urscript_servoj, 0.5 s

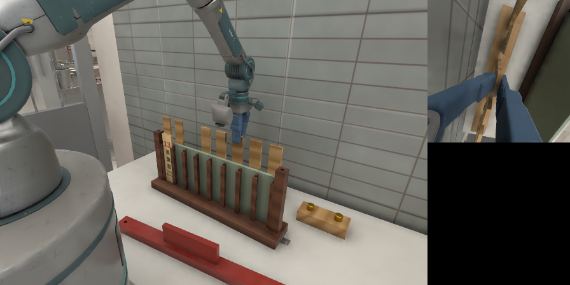R joints -17 58 78 0 44 -90, 659 187 184, 0 0 -100, -96 -29 0, 8. Torso joints 310. Base. Camera 102 -425 534, 54 74 -40, 80 -60 0
servoj([-0.2891, 1.0108, 1.3679, 0.0020, 0.7612, -1.5728])
rq_move(233)
set_torso([0.310])
set_base([0.000, 0.000, 0.0000])

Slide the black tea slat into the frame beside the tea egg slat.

servoj([-0.2933, 0.9231, 1.3970, 0.0010, 0.8205, -1.4892])
rq_move(255)
set_base([0.000, 0.000, 0.0001])
